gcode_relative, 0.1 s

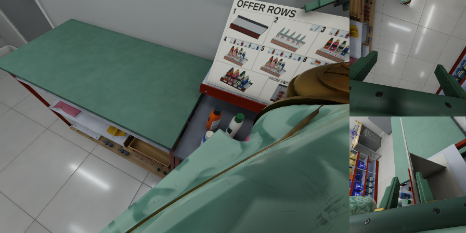R 224 -684 1248, 65 56 -51, 32 -81 -49, 32. L 324 379 1350, 1 1 -100, -43 90 0, 110. Base. Head -41 56. Camera 91 -47 1455, 42 -36 -83, -66 -75 0

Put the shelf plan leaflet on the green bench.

T1 G91 G1 X-0.9 Y2.2 Z-6.3 A-0.2 B1.0 C0.8 S32.0
